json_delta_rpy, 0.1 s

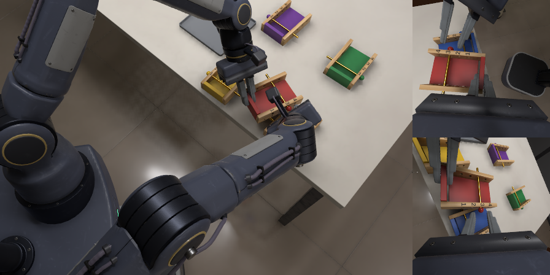R 620 249 889, 26 61 -75, 83 26 50, 26. L 525 310 883, 15 -49 -86, -95 -31 1, 9. Camera 380 -94 1639, 3 39 -92, 99 -15 -3

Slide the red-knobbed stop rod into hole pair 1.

{"right": {"position": {"x": 0.0, "y": 2.8, "z": -1.8}}, "left": {"grip": 0.00}}
